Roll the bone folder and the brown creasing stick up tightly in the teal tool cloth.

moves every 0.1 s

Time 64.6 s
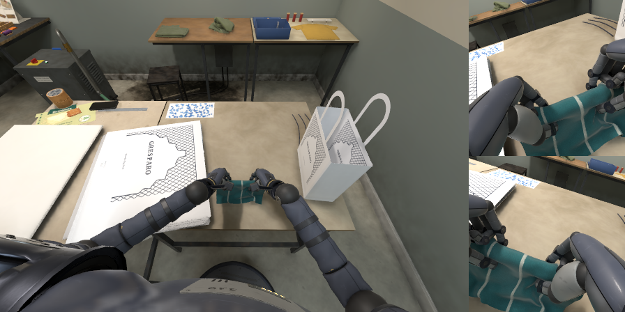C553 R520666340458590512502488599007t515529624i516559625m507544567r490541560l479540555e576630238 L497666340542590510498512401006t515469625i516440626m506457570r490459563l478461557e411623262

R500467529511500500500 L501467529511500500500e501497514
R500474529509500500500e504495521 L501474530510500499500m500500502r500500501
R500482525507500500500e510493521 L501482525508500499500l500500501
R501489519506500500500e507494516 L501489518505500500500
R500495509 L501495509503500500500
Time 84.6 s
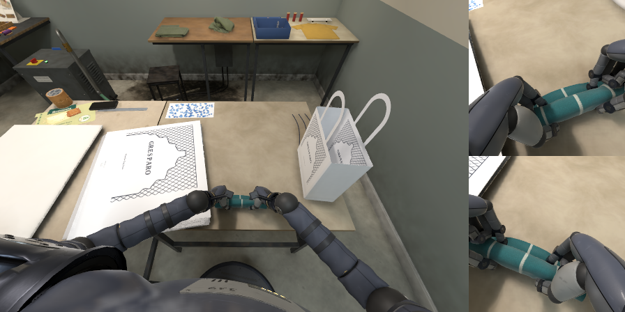C553 R520680321458589481502522597006t516531624i516557625m506545563r490542556l478542551e587627238 L497680321542588479498477403008t516471624i516441625m507455563r490457556l478458551e407621263

R500495506473500501500 L499496506473501501500
R500498507472500501500 L499498508472501501500
R501500508472500500500 L500500508472500501500
R501501507474500500500t499507499 L500501507474500501500
R500502506476500501500 L500503506477500500500
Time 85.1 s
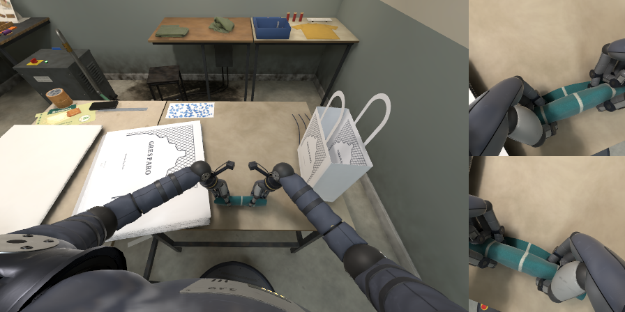C553 R520679323457569442502565576002t516533623i517554624m506545562r490542556l478542551e580622259 L497679323541568439499434425003t515467623i516444624m507455562r490457556l478458551e414617281

R500503504480500501500t500505499i501495499 L500503504480500500500
R500503503484500500500t500502499i500499500m500500501 L501503503484500500500t500497500i500503500
R500502502491500500500t500502500m500500503r500500502l501499502 L501501502491500500500t500499500i500501500m500501502r500500501l501501501
Ri500499500m500499504r500499503 Lm500501503r500501502l501501502
Rt500501500i500500501m500499504r500499504l501499503 Lt500498500m500501504r500501503
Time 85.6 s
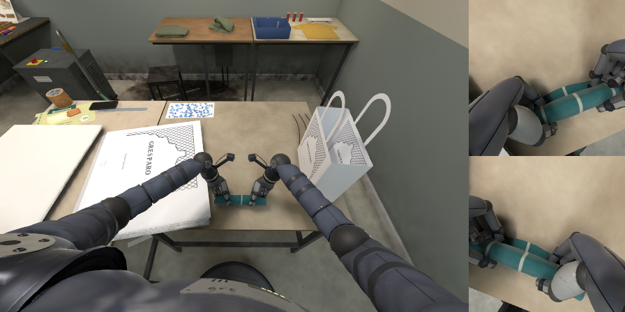C553 R520679324456556429502579561003t515532624i516555625m506544565r490542558l479541553e573618270 L497679324541555427498421439004t515468624i516444625m507456564r490458557l479459553e421617287

Rm500499504l500499503 L500500499i500502500r500501503l500501502
Rm500499504r500499503 Lm499500503
Rm500500504l500499502
Rm500500504r500500502 Lm500500503r500500501l501500501
Rr500500502l501500502 Lr500500501
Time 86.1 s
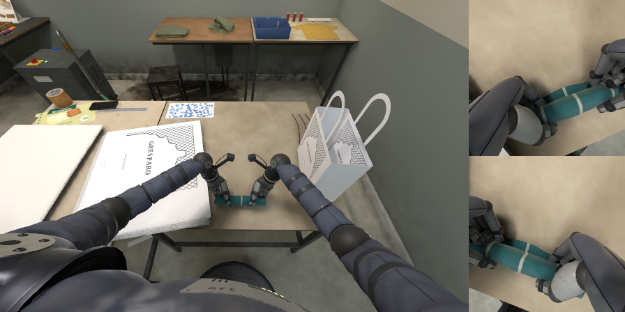C553 R520680324456556430502579562005t515530624i516557626m507544569r490541562l478539556e573618270 L497680324541555427498421439004t514469624i516443625m507456567r490458560l479460555e421617287

Rm500500503 Lt501498500m500500503r500501502l501500502
Rm500500503 Li500502500m500500503r500501502
Ri500498499r500500501 Lm500500504r500501502l500501502
Rl500500501 Lr500500502
Rm500500503
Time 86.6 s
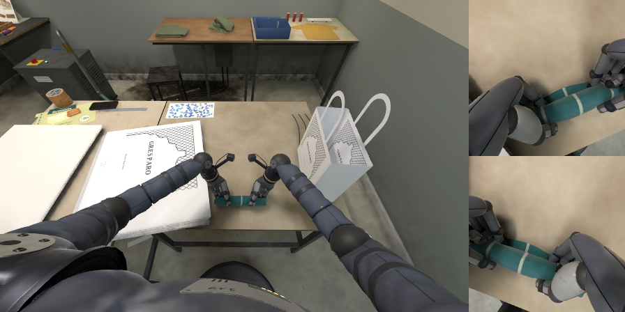C553 R520680324456556430502579562005t514530624i516558626m507543570r490541564l479540558e573618270 L497680324541556427498421439006t514470625i516442626m507456570r490460563l479461557e421617287

Lm499500503l500500501
Lr500500501
hold
Rt501503500r500500501
hold
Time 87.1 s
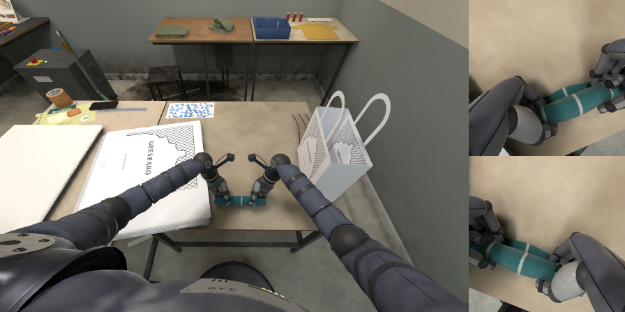C553 R520680324456556430502579562006t514529625i516558626m507543571r490541565l479540558e573618270 L497680324541556427498421439006t514470625i516442626m506456571r490459564l478461558e421617287

hold
Lr500500501
Lm500500502
hold
R500498500t501502500i500499500 L500498500t501498499i500501499l500500501
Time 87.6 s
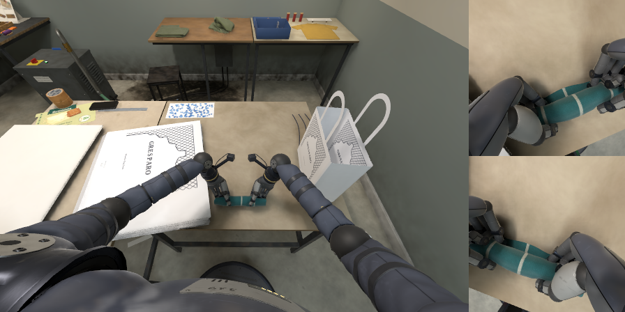C553 R520679324456556430502579562006t514529625i516558626m507543571r490541565l479540558e573618270 L497680324541556427498421439006t514470625i516442626m506457571r490460565l478461558e421617287

R499496499501500500500t501497499i500506500m499500502l500500501 L500496500502500500500t501503500i500494500m500500502
R499496500503500500500t501492500i500513500r500499501 L500496501504500500500t501508500i499487500r500500501
R500497501504499500500t500491499i499514499m500500502 L500497501504500500500t501509500i500487500m500500502l501500501
R500497503505499500500t500493500i499511499 L500497502504500500500i499488499m500500502
R500497504505500500500i499505500 L499498504505500500500
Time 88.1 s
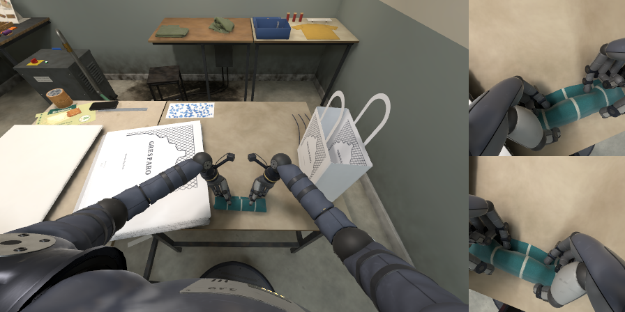C553 R519678325457561433501574567022t515521624i515573625m506543574r491540566l479540559e574619269 L497678325541560431498425434022t515479625i515427626m506457574r490460566l479461559e419616287

R500498505504500500500i500501500 L500498505505500500500i500497499
R501498506504500500500 L500498506505500500500
R500498508504500500500 L500498508
R500498509 L500498509i500501501
R500497510 L501497510501500500500
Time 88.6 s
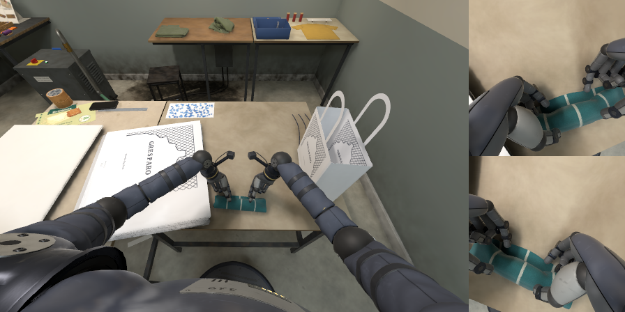C553 R520677329457564437501571571023t515520624i515573625m507543574r491540566l479540559e575618269 L497677329540564435498429429024t515480625i515425625m506456575r490459566l479461559e419616287

R501497511501500500500i500501500 L501496511502499500500t500502500i499500500
R500491511505500500500t500497500i500503500 L500491511505500500500t500503500i500498500
R500483510510500500500t500499500i500501500 L500483510510500500500t500501500i500500499
R503477504515499499500t500495500i500505500e520503487 L497477505515501500500t500505500i500496500
R506475498520498499500e528505479 L494475498520503500500t500504500i500496500
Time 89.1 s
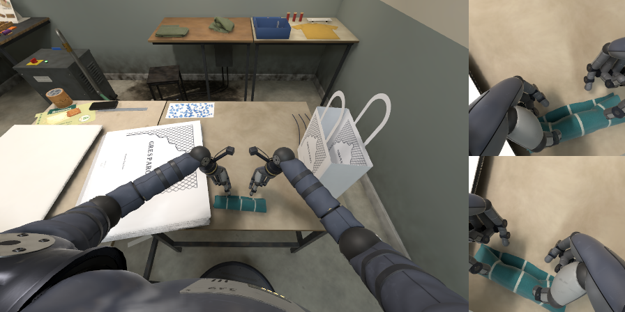C553 R521669333458575448501557582028t515517624i515577625m507543574r491540566l479540559e578618268 L496670334540575447498443418028t515483625i515423625m506456575r490459566l479461559e416614287

R509475492522496498500e529507473 L492475492522504501500
R510478488521495498500e527506471 L490478488521505501500
R507485490515496499500e520503479 L492485490515504501500
hold
hold
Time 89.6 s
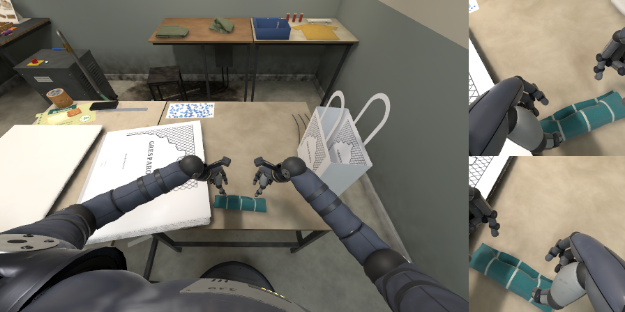C553 R524662331463587467497534594031t515515624i515579625m507543574r491540566l479540559e590620258 L492662331536587466493466406032t515486625i515421625m506456575r490459566l479461559e404612281

R500501501
R500500500500500500500
hold
R499501497503501500500t500495500i500504500 L501501497503500499500t500504500i500496500
R497508489512503501500 L503508490513500498500
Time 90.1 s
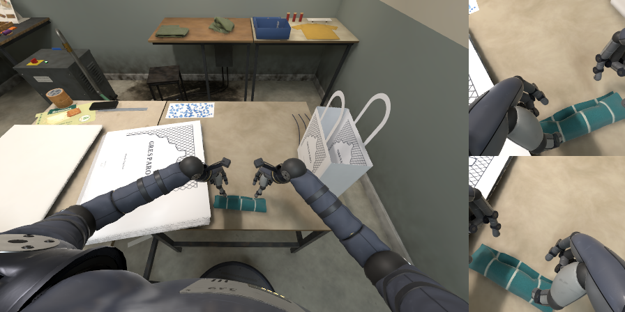C553 R524662330462588471498531595035t515513625i515581625m507543574r491540566l479540559e590620256 L493663331537588469493470405035t515487625i515419625m506456575r490459566l479461559e404612280

R494515480522505501500t500496500 L506515482523500497500
R492518473528507501500 L508517476528500495500
R491518474528507502500 L509518476527500495500
R492522481521505502500 L506521482520500496500e505514457
R495525489513503501500 L504525490512500498500
